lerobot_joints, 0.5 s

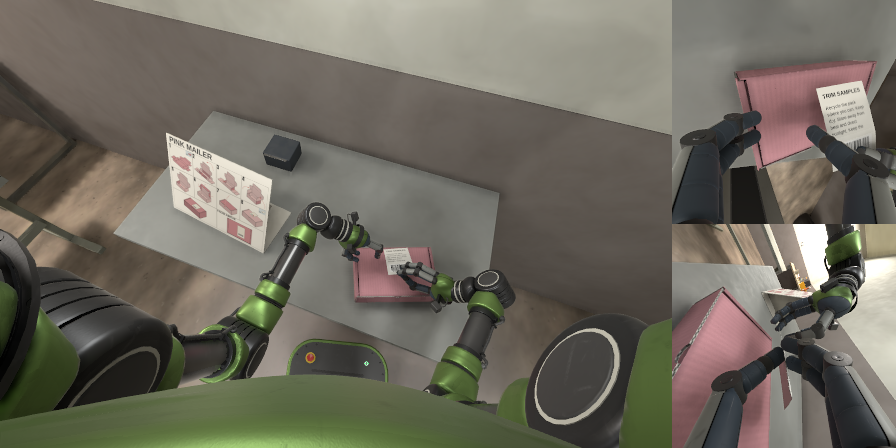R joints 32 -15 97 38 -101 -89, 374 -165 164, 37 91 -18, 35 4 94, 0, tips 0 -6 145, 12 5 146, -12 8 146. L joints -19 0 90 63 -78 99, 427 -57 140, -6 -40 -91, -5 -91 40, 49, tips 0 33 145, 12 -33 147, -12 -33 147. Torso joints 784. Base. Camera 96 6 971, 46 4 -89, 9 -100 0
{"right_j1.pos": 31.7, "right_j2.pos": -14.7, "right_j3.pos": 96.9, "right_j4.pos": 38.1, "right_j5.pos": -101.3, "right_j6.pos": -88.7, "right_grip.pos": 0, "right_thumb_x.pos": 0.0, "right_thumb_y.pos": -6.3, "right_thumb_z.pos": 145.1, "right_index_x.pos": 11.5, "right_index_y.pos": 5.3, "right_index_z.pos": 146.5, "right_middle_x.pos": -11.5, "right_middle_y.pos": 7.5, "right_middle_z.pos": 145.8, "left_j1.pos": -18.8, "left_j2.pos": 0.5, "left_j3.pos": 89.8, "left_j4.pos": 63.1, "left_j5.pos": -77.8, "left_j6.pos": 98.7, "left_grip.pos": 39, "left_thumb_x.pos": 0.0, "left_thumb_y.pos": 33.4, "left_thumb_z.pos": 145.0, "left_index_x.pos": 11.5, "left_index_y.pos": -32.6, "left_index_z.pos": 146.7, "left_middle_x.pos": -11.5, "left_middle_y.pos": -32.8, "left_middle_z.pos": 146.5, "t1.pos": 784.3, "forward.pos": 0.0, "left.pos": 0.0, "turn_left.pos": 0.0}

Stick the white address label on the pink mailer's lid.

{"right_j1.pos": 27.9, "right_j2.pos": -9.7, "right_j3.pos": 88.2, "right_j4.pos": 30.7, "right_j5.pos": -107.8, "right_j6.pos": -77.0, "right_grip.pos": 0, "right_thumb_x.pos": 0.0, "right_thumb_y.pos": 2.9, "right_thumb_z.pos": 141.0, "right_index_x.pos": 11.5, "right_index_y.pos": -4.4, "right_index_z.pos": 141.7, "right_middle_x.pos": -11.5, "right_middle_y.pos": 0.7, "right_middle_z.pos": 142.8, "left_j1.pos": -28.8, "left_j2.pos": 7.1, "left_j3.pos": 80.1, "left_j4.pos": 63.3, "left_j5.pos": -67.5, "left_j6.pos": 100.3, "left_grip.pos": 39, "left_thumb_x.pos": 0.0, "left_thumb_y.pos": 33.6, "left_thumb_z.pos": 145.1, "left_index_x.pos": 11.5, "left_index_y.pos": -32.7, "left_index_z.pos": 146.8, "left_middle_x.pos": -11.5, "left_middle_y.pos": -32.9, "left_middle_z.pos": 146.6, "t1.pos": 784.3, "forward.pos": 0.0, "left.pos": 0.0, "turn_left.pos": 0.0}
